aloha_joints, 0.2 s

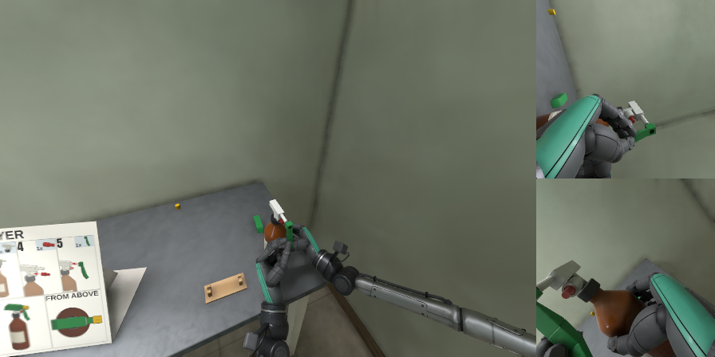R joints 43 44 -84 94 80 23 61, 483 4 968, 13 99 -8, 99 -13 1, 67, tips 15 8 125, 21 90 128, 5 89 126, -12 89 122, -27 88 110. L joints -5 8 -47 90 51 59 56, 403 -18 1033, 60 -55 58, -68 -73 1, 0, tips 15 -40 124, 23 -50 125, 5 -55 124, -10 -43 56, -22 -42 51. Torso joints 367. Base. Camera 100 6 1444, 82 6 -56, 7 -100 0
[-0.083, 0.140, -0.822, 1.566, 0.888, 1.033, 0.977, 0.00, 0.015, -0.040, 0.124, 0.023, -0.050, 0.125, 0.005, -0.055, 0.124, -0.010, -0.043, 0.056, -0.022, -0.042, 0.051, 0.756, 0.774, -1.471, 1.634, 1.397, 0.408, 1.072, 0.70, 0.015, 0.008, 0.125, 0.021, 0.090, 0.128, 0.005, 0.089, 0.126, -0.012, 0.089, 0.122, -0.027, 0.088, 0.110, 0.367, 0.000, 0.000, 0.000]

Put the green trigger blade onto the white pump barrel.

[-0.083, 0.143, -0.820, 1.569, 0.891, 1.029, 0.977, 0.00, 0.009, -0.053, 0.118, 0.023, -0.048, 0.124, 0.005, -0.045, 0.119, -0.011, -0.043, 0.056, -0.021, -0.041, 0.052, 0.757, 0.773, -1.472, 1.634, 1.397, 0.407, 1.074, 0.54, 0.015, 0.045, 0.118, 0.021, 0.080, 0.129, 0.005, 0.070, 0.123, -0.012, 0.082, 0.122, -0.028, 0.089, 0.110, 0.367, 0.000, 0.000, 0.000]
